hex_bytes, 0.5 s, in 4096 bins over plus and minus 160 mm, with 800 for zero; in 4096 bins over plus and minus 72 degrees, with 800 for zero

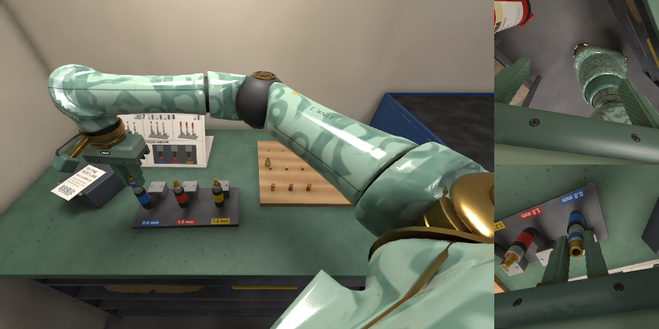R -263 353 312, 0 100 1, -100 0 10, 19. L -409 214 -46, 0 100 0, 77 0 64, 110. Base. Head -40 44. Camera 512, 0 69 72, 100 0 0

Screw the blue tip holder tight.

8027FA80380380AEA4FFF800800800800800800000800800800800800
